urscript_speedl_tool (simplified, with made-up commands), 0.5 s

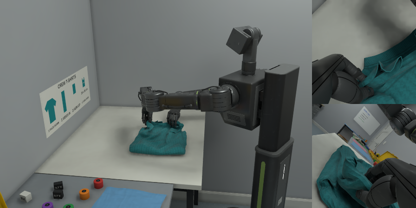R 92 729 1634, -14 89 -44, -27 -46 -84, 1, tips 14 37 102, 19 51 105, 4 50 106, -11 47 103, -24 47 92. L -57 729 1662, -1 90 -43, -2 -43 -90, 0, tips 15 -34 104, 19 -46 107, 2 -40 105, -11 -39 102, -23 -40 91. Base. Camera 775, -1 34 94, 100 3 0

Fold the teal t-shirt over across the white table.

right: speedl(in_tool([0.002, -0.012, 0.013, 0.00, 0.00, 0.00]), a=5)
right: rq_move(255)
right: set_thumb([0.000, 0.000, 0.000])
right: set_index([0.000, 0.000, 0.000])
right: set_middle([0.000, 0.000, 0.000])
right: set_ring([0.000, 0.000, 0.000])
right: set_little([0.000, 0.000, 0.000])
left: speedl(in_tool([-0.001, -0.013, 0.015, 0.00, 0.00, 0.00]), a=5)
left: rq_move(254)
left: set_thumb([0.000, 0.000, 0.000])
left: set_index([0.000, 0.000, 0.000])
left: set_middle([0.000, 0.000, 0.000])
left: set_ring([0.000, 0.000, 0.000])
left: set_little([0.000, 0.000, 0.000])
set_base([0.000, 0.000, 0.000])
